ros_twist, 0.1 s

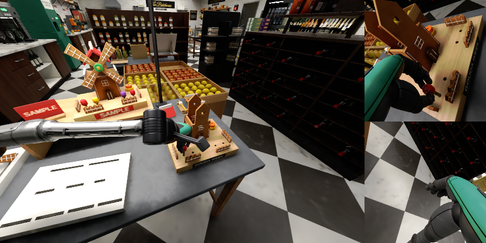R 278 -487 293, 1 0 -100, 78 -62 1, 96, tips 15 -12 123, 21 106 124, 4 106 125, -13 107 122, -28 104 102. L 453 -39 89, 5 -5 -100, -87 49 -7, 14, tips 15 -33 125, 23 -63 125, 6 -62 125, -10 -43 56, -22 -42 51. Base. Head -4 30. Camera 164 -7 449, 77 -7 -63, -8 -100 1

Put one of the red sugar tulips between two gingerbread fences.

right_twist: {linear: {x: 0.000, y: 0.000, z: 0.000}, angular: {x: 0.00, y: 0.00, z: 0.00}}
right_gripper: {position: 0.096}
right_thumb: {thumb_x: 0.000, thumb_y: 0.000, thumb_z: 0.000}
right_index: {index_x: 0.000, index_y: 0.000, index_z: 0.000}
right_middle: {middle_x: 0.000, middle_y: 0.000, middle_z: 0.000}
right_ring: {ring_x: 0.000, ring_y: 0.000, ring_z: 0.000}
right_little: {little_x: 0.000, little_y: 0.000, little_z: 0.000}
left_twist: {linear: {x: 0.002, y: 0.000, z: -0.018}, angular: {x: 0.00, y: 0.00, z: 0.00}}
left_gripper: {position: 0.000}
left_thumb: {thumb_x: 0.000, thumb_y: 0.000, thumb_z: 0.000}
left_index: {index_x: 0.000, index_y: 0.000, index_z: 0.000}
left_middle: {middle_x: 0.000, middle_y: 0.000, middle_z: 0.000}
left_ring: {ring_x: 0.000, ring_y: 0.000, ring_z: 0.000}
left_little: {little_x: 0.000, little_y: 0.000, little_z: 0.000}
cmd_vel: {linear: {x: 0.000, y: 0.000}, angular: {z: 0.00}}
head: {pan: 0.00, tilt: 0.00}
